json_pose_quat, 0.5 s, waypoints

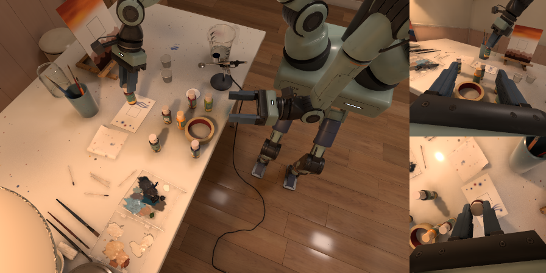R 321 -600 143, 35 -11 -93, -31 -95 0, 22. L 275 -274 147, 34 -94 0, -94 -34 0, 71. Camera 708 -182 713, -47 -20 -86, -39 92 0
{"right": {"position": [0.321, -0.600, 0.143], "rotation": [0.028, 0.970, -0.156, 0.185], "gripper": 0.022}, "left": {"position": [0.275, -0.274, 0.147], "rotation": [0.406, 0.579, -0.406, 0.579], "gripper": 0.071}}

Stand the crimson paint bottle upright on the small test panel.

{"right": {"position": [0.321, -0.616, 0.087], "rotation": [0.035, 0.966, -0.173, 0.186], "gripper": 0.016}, "left": {"position": [0.275, -0.275, 0.147], "rotation": [0.406, 0.579, -0.407, 0.578]}}
